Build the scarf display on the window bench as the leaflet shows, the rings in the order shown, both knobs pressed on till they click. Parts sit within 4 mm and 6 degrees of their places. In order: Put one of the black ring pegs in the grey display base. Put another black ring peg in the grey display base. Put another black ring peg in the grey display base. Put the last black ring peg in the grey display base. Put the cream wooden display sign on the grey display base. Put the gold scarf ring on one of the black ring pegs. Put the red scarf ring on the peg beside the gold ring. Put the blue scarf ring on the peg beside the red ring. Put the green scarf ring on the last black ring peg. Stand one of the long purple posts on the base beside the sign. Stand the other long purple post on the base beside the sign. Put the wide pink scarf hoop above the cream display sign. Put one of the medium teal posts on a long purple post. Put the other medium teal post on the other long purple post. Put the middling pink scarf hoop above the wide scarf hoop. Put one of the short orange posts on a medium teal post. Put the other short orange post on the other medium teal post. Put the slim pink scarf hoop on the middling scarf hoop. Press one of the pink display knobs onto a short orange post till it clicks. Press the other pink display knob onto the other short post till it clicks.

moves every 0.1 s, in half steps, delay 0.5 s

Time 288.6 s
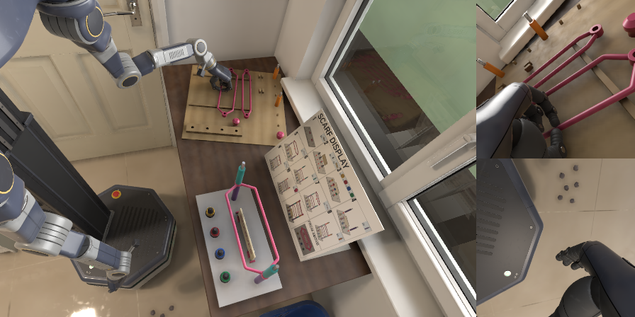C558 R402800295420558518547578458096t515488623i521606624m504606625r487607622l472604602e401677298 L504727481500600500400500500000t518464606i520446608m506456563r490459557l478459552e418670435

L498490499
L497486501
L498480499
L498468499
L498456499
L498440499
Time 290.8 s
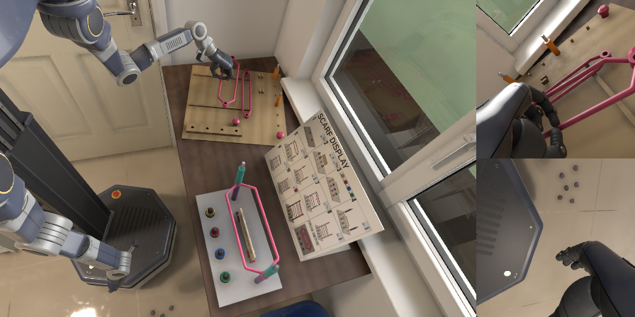C558 R402800295420558518547578458096t515488623i521606624m504606625r487607622l472604602e401677299 L503708480500600500400500501000t518464606i520446608m506455563r490458556l478458551e417669437

L508452405500496500500
L508450405498494499500t502492496i500509494r500499499
L508452405498494499500e512500497
L507452407498494499500e517496507
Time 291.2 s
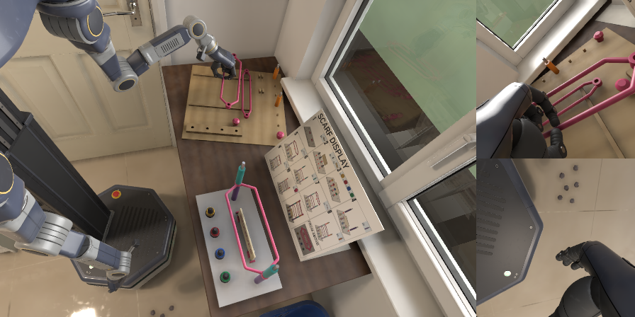C558 R402800295420558518547578458096t515488623i521606624m504606625r487607622l472604602e401677298 L505695465501600500400501497000t518464606i520446608m506455563r490458556l478458551e416671431

L507452407498494499500
L508452405500494500500
L508452405500494500500
L508452405499494497500
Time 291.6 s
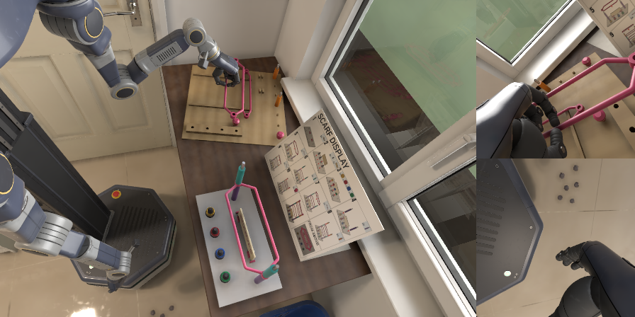C558 R402800295420558518547578458096t515488623i521606624m504606625r487607622l472604602e401677298 L508683441502600500400502492000t518464606i519446608m506455563r490457556l478458551e418673426

L508454405499494497500
L508456405498494499500e582468512
L508456405498492499500e591462502
L509460404498492499500e592462483
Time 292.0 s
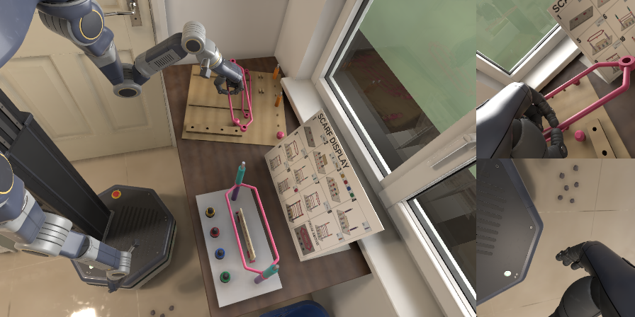C558 R402800295420558518547578458096t515488623i521606624m504606625r487607622l472604602e401677298 L510672420503600500401502487000t518464606i519446608m506455563r490457556l478458551e426671429

L510462402498494499500e590460467
L508464401500494500500
L508466401501494498500
L509470399499494497500e572452444
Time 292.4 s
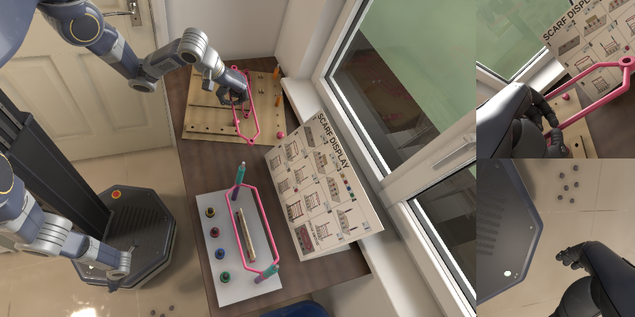C558 R402800295420558518547578458096t515488623i521606624m504606625r487607622l472604602e401677298 L512662398504600499402504482000t518464606i519446608m506455563r490457556l478458551e444665430

Re500500500 L508474397499496497500e580420467
L509478399499494497500e575410467
L511484400498494499500e557426444
L510492397498494499500e538444427
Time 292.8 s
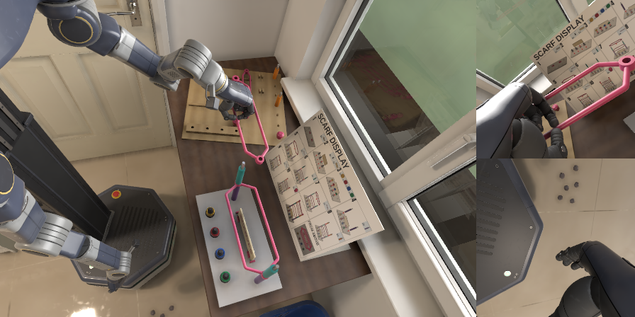C558 R402800295420558518547578458096t515488623i521606624m504606625r487607622l472604602e401677298 L515655379504600499403504477000t518464606i519446608m506455563r490457556l478458551e459658424

Re499500502 L508496397498494499500t501493497e523458416
L508496397498496499500e510468411
Re498500504 L509500399499496497500e502472409
L510512402499496497500e493476414
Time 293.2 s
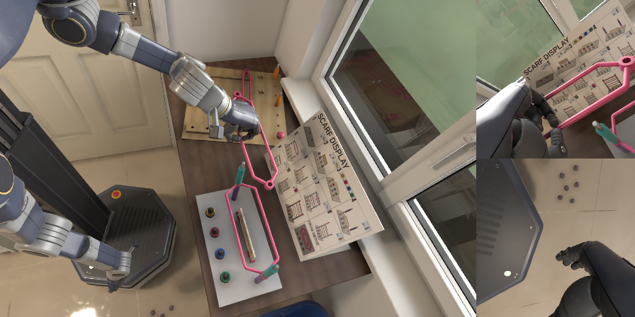C558 R402800295420558518547578458096t515488623i521606624m504606625r487607622l472604602e401677298 L517649356507600499404506473000t518464606i519446608m506455563r490457556l478458551e476642414

L508526412499496497500e487484425
L504540445
L502546481499498497500
L500530500
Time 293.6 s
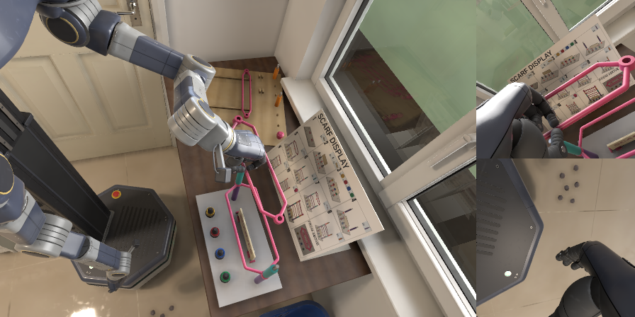C558 R402800294420558518547578458096t515488623i521606624m504606625r487607622l472604602e401677298 L520648330506600499405506468000t518464606i519447608m506455563r490457556l478458551e482630390

hold
L498500504
hold
hold
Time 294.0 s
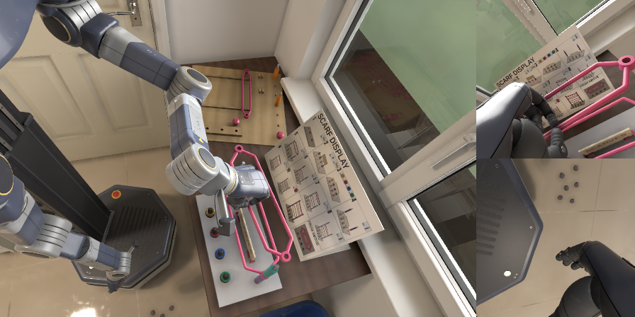C558 R402800294420558518547578458096t515488623i521606624m504606625r487607622l472604602e401677298 L522654314507600499406507466000t518464606i519447608m506455563r490457556l478458551e480629379

hold
L498498506
hold
hold
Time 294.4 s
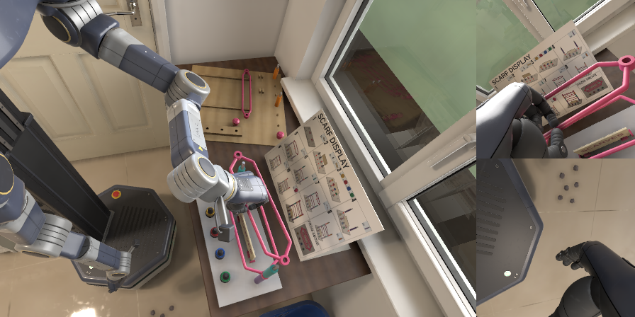C558 R402800295420558518547578458096t515488623i521606624m504606625r487607622l472604602e401677298 L522658313508600499407507465000t518464606i519447608m506455563r490457556l478458551e479631379

hold
L497500501498504499500
L499502502494506498500
L498504504493506497500t500492497
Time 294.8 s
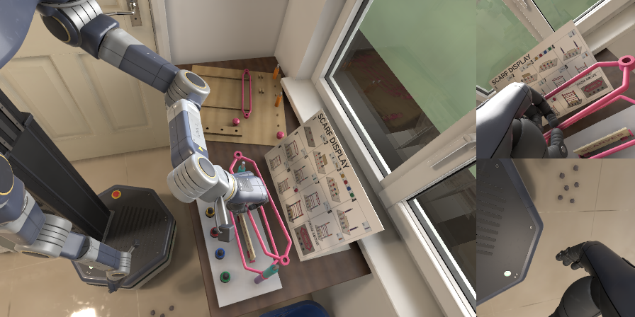C558 R402800294420558518547578458096t515488623i521606624m504606625r487607622l472604602e401677298 L522658314508600499407507465000t518464606i519447608m506455563r490457556l478458551e479631379

L498504504494508498500
L499504502495508496500
L498504499495508496500
L498504499494508498500
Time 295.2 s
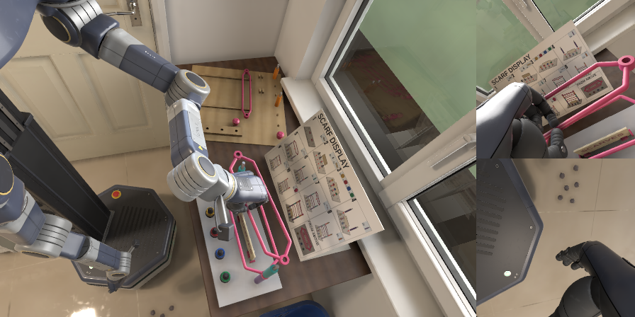C558 R402800294420558518547578458096t515488623i521606624m504606625r487607622l472604602e401677298 L522658314508600498406507466000t518464606i519447608m506455563r490457556l478458551e479631380

L499502502494508498500
L499504502495506496500
L497504501495506496500
L499504502496504498500
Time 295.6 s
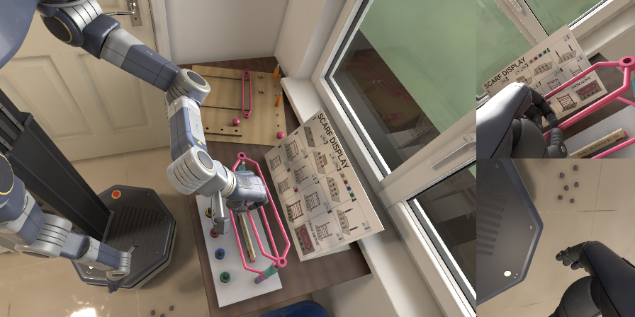C558 R402800295420558518547578458096t515488623i521606624m504606625r487607622l472604602e401677298 L522659314510599493405508471000t518464606i519446608m506455563r490457556l478458551e479634384

L499504502
L499504502
L499504502
L497502501
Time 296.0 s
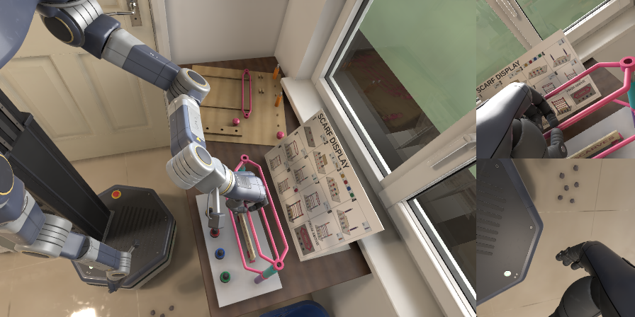C558 R402800295420558518547578458096t515488623i521606624m504606625r487607622l472604602e401677298 L522660313512599489403509477000t518464606i519446608m506455563r490457556l478458551e478636387

L496500498
L496500500
L495500502
L496500505
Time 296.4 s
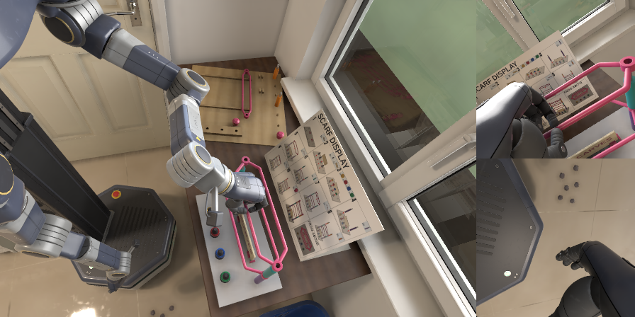C558 R402800295420558518547578458096t515488623i521606624m504606625r487607622l472604602e401677298 L523661313513598487403510478000t518464606i519446608m506455563r490457556l478458551e478638388

L498500506
L501502503
L500504500
hold
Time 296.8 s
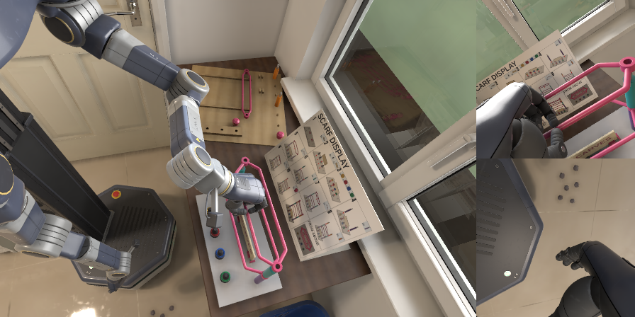C558 R402800294420558518547578458096t515488623i521606624m504606625r487607622l472604602e401677298 L522662313513598487403510478000t518464606i519446608m506455563r490457556l478458551e478638388

L497500501
hold
hold
L499504502
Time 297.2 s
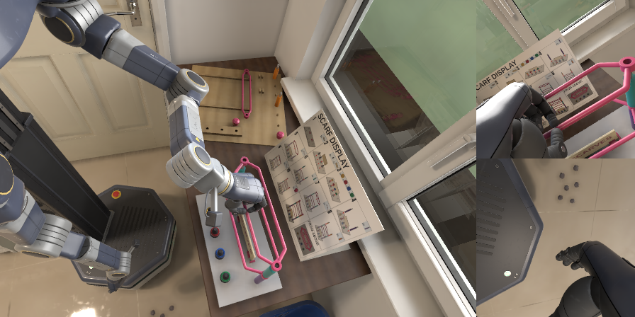C558 R402800295420558518547578458096t515488623i521606624m504606625r487607622l472604602e401677298 L522663313513598487403510478000t518464606i519446608m506455563r490457556l478458551e478638388

L499512502
L497516501t499493496i502509493e500502504
L497514501
L499514502
L499514502
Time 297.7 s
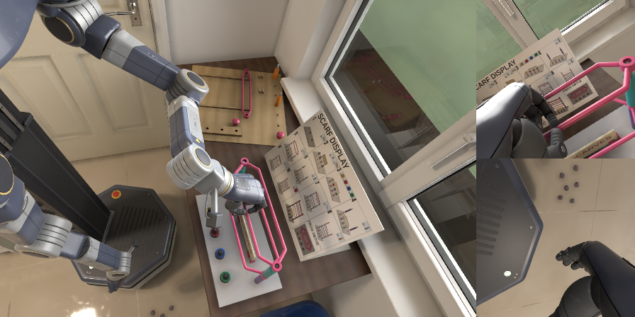C558 R402800294420558518547578458096t515488623i521606624m504606625r487607622l472604602e401677298 L522663313513598487403510478000t518464606i519446608m506455563r490457556l478458551e478639388

L497510501
L497506501
hold
L499500502
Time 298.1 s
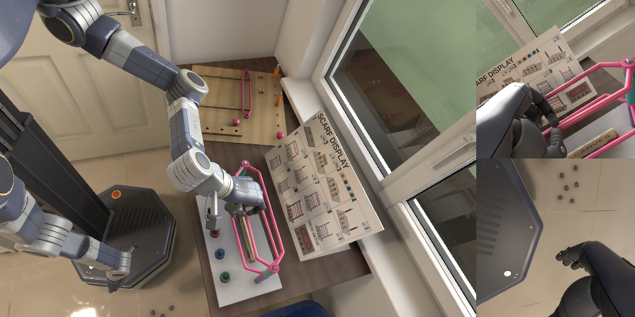C558 R402800294420558518547578458096t515488623i521606624m504606625r487607622l472604602e401677298 L522666313513598487403510478000t518464606i520446608m506455563r490457556l478458551e477639389

hold
hold
L497500501498496499500
L497500501498494499500
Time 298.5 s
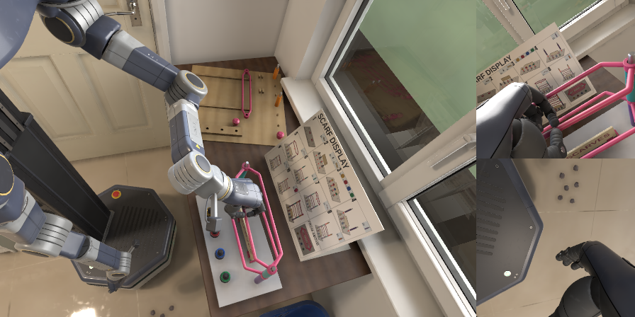C558 R402800294420558518547578458096t515488623i521606624m504606625r487607622l472604602e401677298 L522669313513598487403510478000t518464606i520447608m506455563r490457556l478458551e477641389

L497502501500492500500
L497500501500492500500
hold
hold
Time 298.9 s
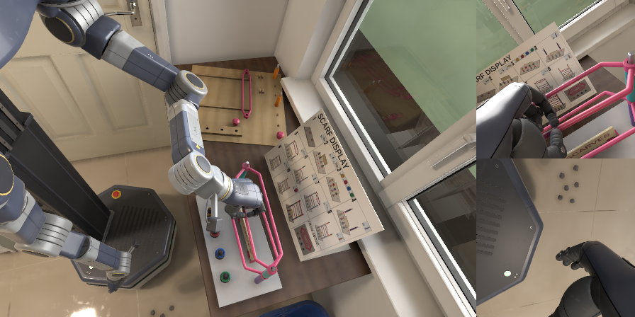C558 R402800295420558518547578458096t515488623i521606624m504606625r487607622l472604602e401677298 L523669313513598487403510478000t518464606i520447608m506455563r490457556l478458551e477641389

hold
Lt500496498i500505496
Lt500499500i500501500
L497500501t500501500i500499500
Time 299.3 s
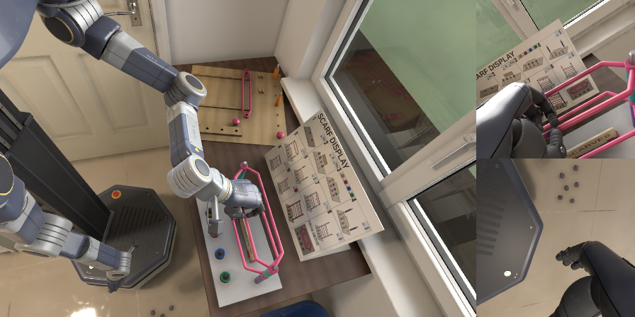C558 R402800294420558518547578458096t515488623i521606624m504606625r487607622l472604602e401677298 L522670313513598488404509472000t517464606i520447608m506455563r490457556l478458551e476641387

Lt500503501i501498500
Lt500504501i500496500
Lt500507500i500491500m500501502r500501501l500501501
Lt500505501i499491500m500501505r500501502l501503503
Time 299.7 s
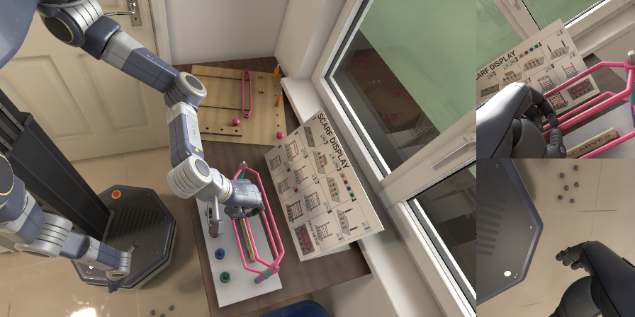C558 R402800295420558518547578458096t515488623i521606624m504606625r487607622l472604602e401677298 L522670313513598488404510472000t517464606i519446608m506455563r490457556l478458551e476641387

Lt500502500i498494500m500500506r500500505l501503504
Lm500500506r500501504l501501505
Lm500500506r500501506l500500504
L499488502m500501505r500501505l500500502
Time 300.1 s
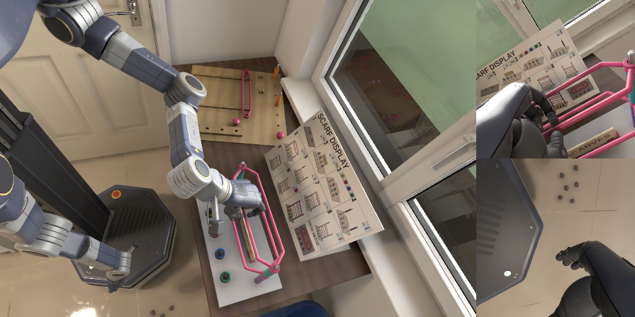C558 R402800294420558518547578458096t515488623i521606624m504606625r487607622l472604602e401677298 L522670313513598488404510472004t517467607i520443608m506455563r490457556l478458551e476641387

L499460502r500501504l500500502
L497448501r500500502
L497470501r500500501l501500502
L497492501
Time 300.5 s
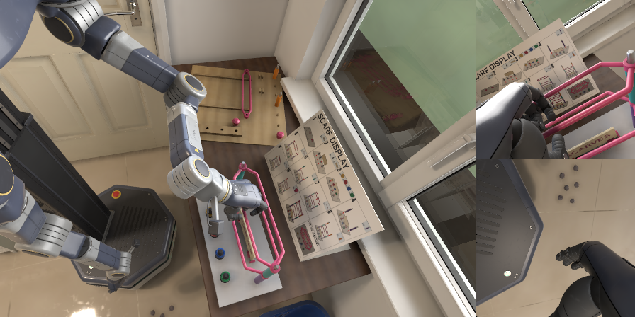C558 R402800294420558518547578458096t515488623i521606624m504606625r487607622l472604602e401677298 L522670313513598488404510472010t517471607i518435608m506456570r490459561l479461556e476641387

hold
hold
Li500499501m500500501
Lt500509508i499489504m499499505r500500503l500500501
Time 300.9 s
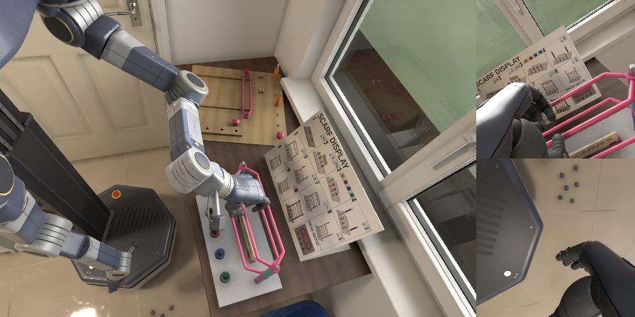C558 R402800294420558518547578458096t515488623i521606624m504606625r487607622l472604602e401677298 L523662313514598487404510472010t517471607i518435608m507457574r490460565l478461558e477638387

Lt500531515i499464508m498480531r499495523l501501511
Lt498552507i502452503m497442540r495465546l497488536
Lt497553492i504455496m498419524r494423538l493448542
Lt497535485i504472491m500438503r496422515l487418514
Lt499516489i502485493m501471494r501447492l494430488
Li501493496m500489495r503480491l499469483
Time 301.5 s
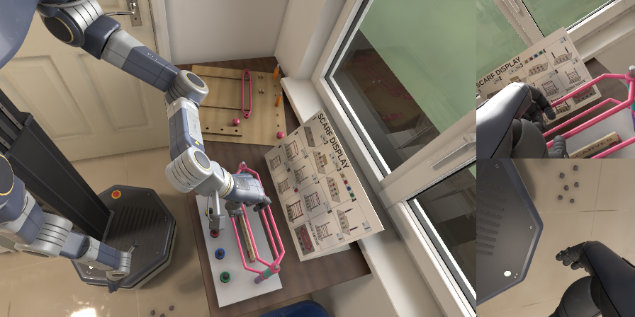C558 R402800294420558518547578458096t515488623i521606624m504606625r487607622l472604602e401677298 L522662313513598488404510472030t517482616i516420614m505454585r490460573l479462563e478638386

Lt501501498r503491495l502492492
L500490509t501494505i500506505m500505505r501506506l503508508
L509472526t500488510i500512510m500511510r500511509l502512510
L520464550502500501500t500489509i500512510m500511510r500512509l501512510e515486535
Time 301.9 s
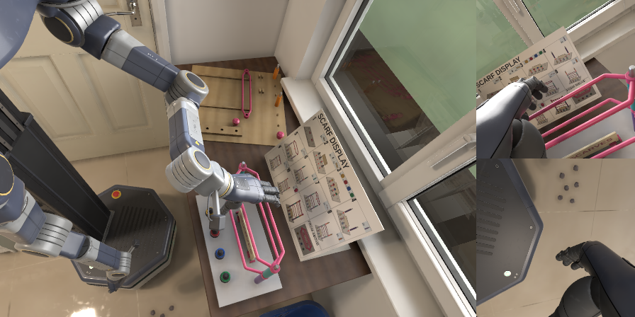C558 R402800294420558518547578458096t515488623i521606624m504606625r487607622l472604602e401677298 L522663313513598488404510472096t514533610i520375610m504377611r484383612l469394601e478638386

L532474577t500490506i500512508m500512508r500512508l500511507e514492558
L539486595501500503500t500494503i500513508m500513507r500511507l500511506
L540494600503500503500t500496502i500512507m500513506r500512505l500510505
L540498600t500497502i500513505m500512503r500512503l500512504
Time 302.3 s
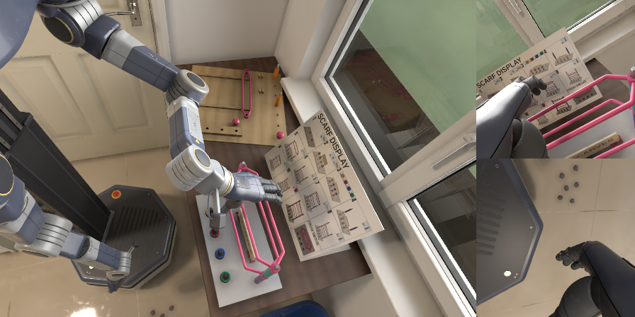C558 R402800294420558518547578458096t515488623i521606624m504606625r487607622l472604602e401677298 L523660315513598488404510472096t515531612i521376612m504377614r487377611l472388597e478637388

L537502601501500503500t500494503i500513502m500511501r500511501l500513502e489510576
L532506601501500503500t500492504i500510501m500512500r500513500l499512501e485510576
L525510604504502502500t500488504i500511500m500512500r500512500e476514570
L516514605504502502500t500489503i500511500m500512500r500512500l500508499e468518569
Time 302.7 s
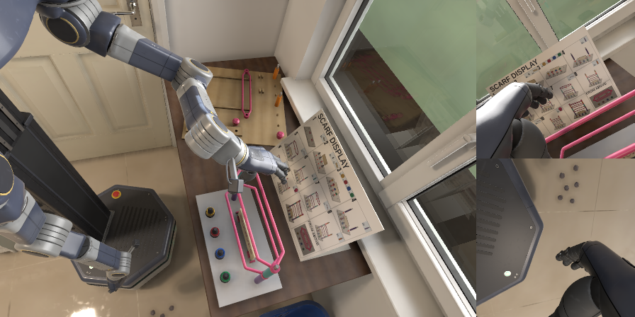C558 R402800295420558518547578458096t515488623i521606624m504606625r487607622l472604602e401677298 L531656332512599489404509472096t515521618i521390622m504390623r487390620l473404606e480637399

L510520602503500503500t500491502i500511500m500512500r500512500l500503499e462520567
L506524603t500491501i500511500m500512500r500512500l500504500e458522562
L501524603502500501500t500488500i500511500m500512500r500512500l500502500
L497528603503500503500t500490500i500512500m500511500r500507500
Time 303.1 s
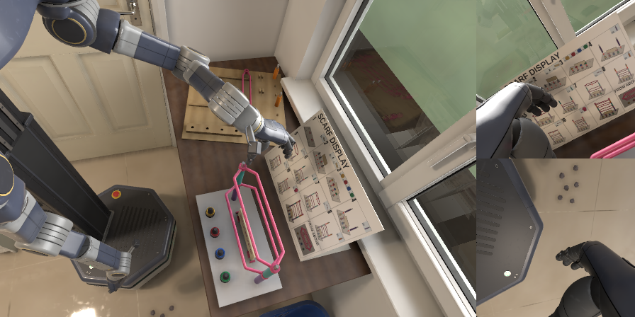C558 R402800295420558518547578458096t515488623i521606624m504606625r487607622l472604602e401677299 L539657354510599490404507473093t515514622i521406626m504406625r487406621l473421610e477640416

L493530602503500503500t500491500i500506500m500505500r500505500
L489532600t500490500i500504500m500503500r500503500e441520546
L485534600504502502500t500489500
L483536599503502503500t500488500
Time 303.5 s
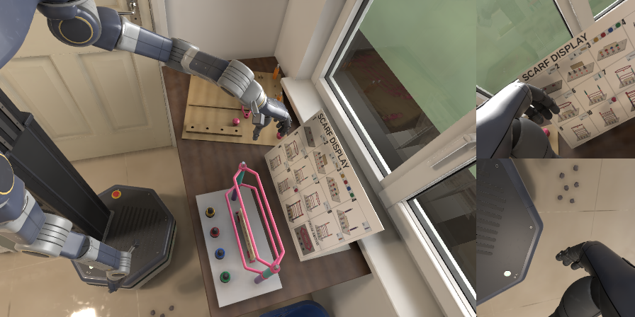C558 R402800295420558518547578458096t515488623i521606624m504606625r487607622l472604602e401677298 L541663381508599493404506474060t515498625i521422626m504423625r487424622l472426609e466646434

L482536597503500503500t500497499i500502499m500502499
L480536596t500497500i501500500m500501500e443514526
L480538596503500503500t500496499i500501500
L479538598t500490499i500504500m500501500
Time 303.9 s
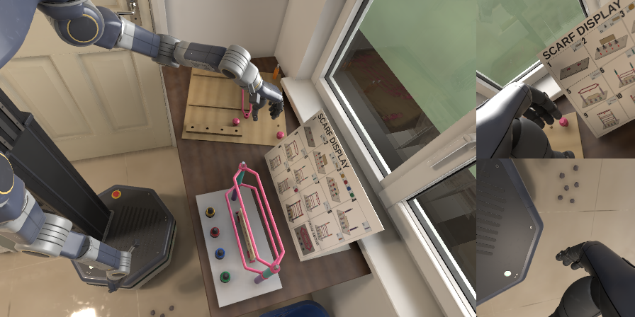C558 R402800295420558518547578458096t515488623i521606624m504606625r487607622l472604602e401677298 L539671404506600495403505475041t515485625i520430626m504429625r487429622l473427609e452651444

L479538598502500501500t500497500i500499500m500499500
L479536598504500502500i500498500m500499500e457502514
L480536596e465496515
L480536596504500502500e470496513
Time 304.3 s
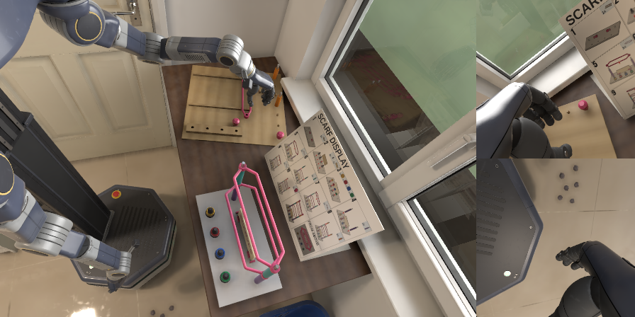C558 R402800295420558518547578458096t515488623i521606624m504606625r487607622l472604602e401677298 L536678424504600496403503475034t515480625i521431625m504431625r487429622l473427609e442654448

L479538598
L480534592502500501500
L484528578501500503500
L487520555
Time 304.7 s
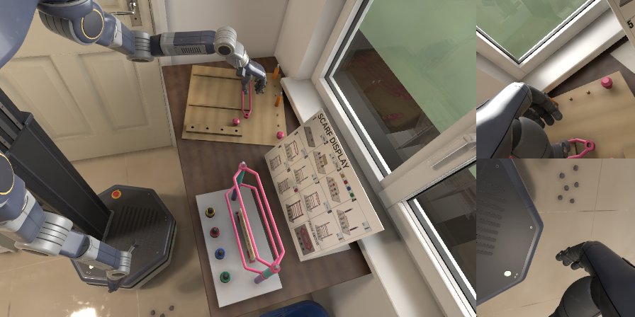C558 R402800295420558518547578458096t515488623i521606624m504606625r487607622l472604602e401677298 L532687446502600498403502475030t515475624i521430625m504430625r487429622l473427609e431656451

L493508527
L498500506503500499500
hold
hold
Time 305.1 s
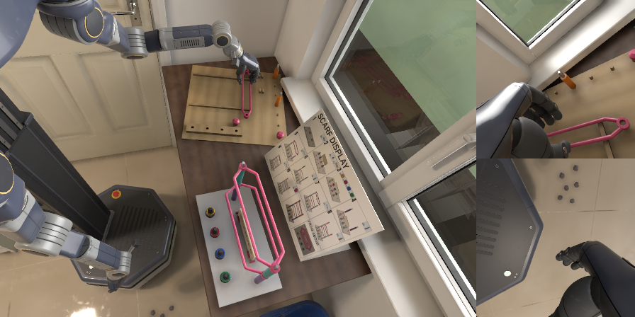C558 R402800295420558518547578458096t515488623i521606624m504606625r487607622l472604602e401677298 L527695467500600499403500475031t515476624i521430625m504430625r487429622l473427609e425656454

L497498497
hold
B505504495
B516513486
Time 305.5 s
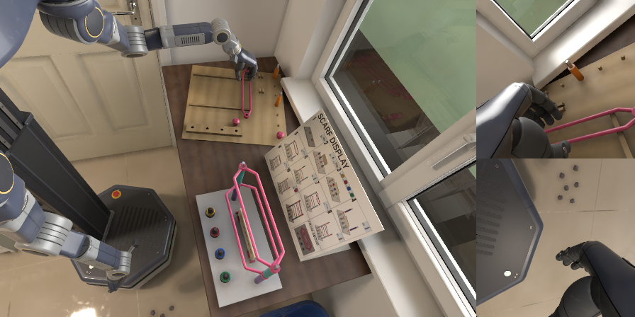C558 R402800295420558518547578458096t515488623i521606624m504606625r487607622l472604602e401677298 L527697473500600500403500476031t515476624i521430625m504430625r487429622l473427609e424655455

B528523476
B536529469
B539531466
B537529469
B528522476
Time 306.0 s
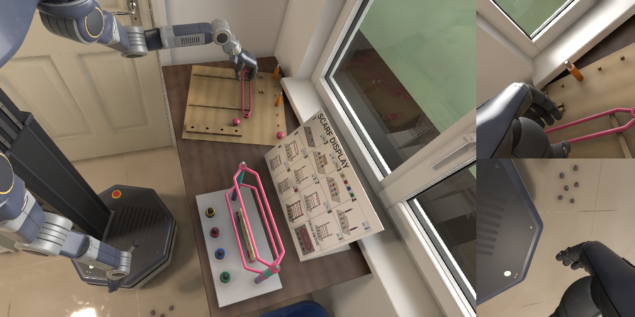C558 R403800296421558519547578458096t515488623i521606624m504606625r487607622l472604602e403677300 L529697472501600500403501477031t515476624i521430625m504430625r487429622l473427609e429655456

B516512486
hold
hold
hold
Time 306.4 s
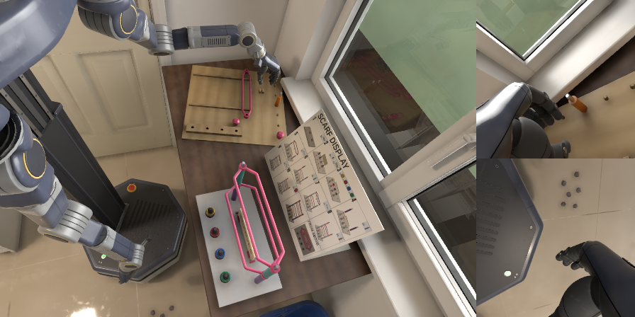C558 R415800306423558526542578453096t515488623i521606624m504606625r487607622l472604602e416677311 L558698470500600500401500486031t515476624i521430625m504430625r487429622l473427609e457655463

hold
hold
hold
hold
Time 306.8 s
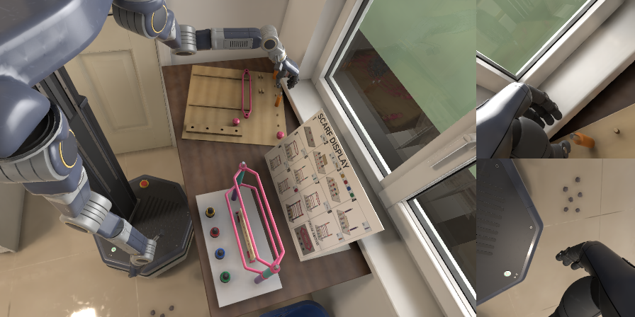C558 R420800309424558529541578452096t515488623i521606624m504606625r487607622l472604602e419677313 L568697467500600500401500490031t515476624i521430625m504430625r487429622l473427609e464655464

hold
hold
hold
L501526496
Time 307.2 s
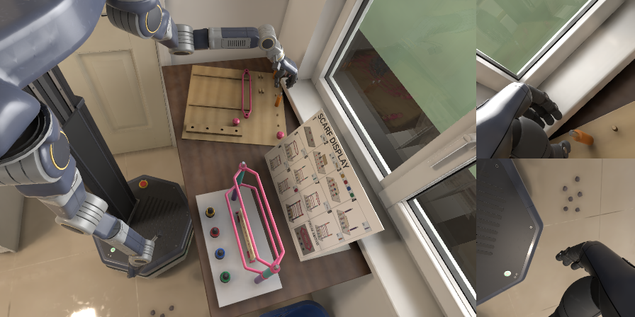C558 R419800309424558529541578452096t515488623i521606624m504606625r487607622l472604602e419677313 L568698468500600500401500490031t515476624i521430625m504430625r487429622l473427609e464655464

L500552494
L498560493
L499558496
L499552498
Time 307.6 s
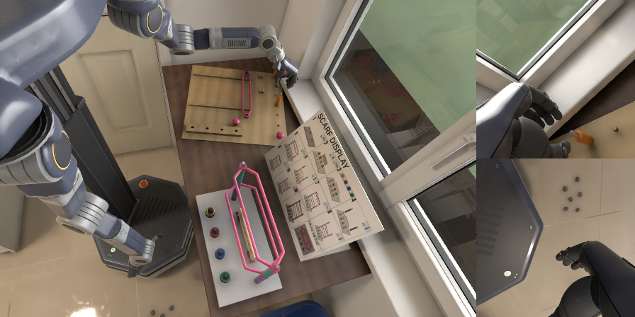C558 R419800309424558529541578452096t515488623i521606624m504606625r487607622l472604602e419677313 L568697467500600500401500489031t515476624i521430625m504430625r487429622l473427609e464655464

L499542498
L498522499
hold
hold
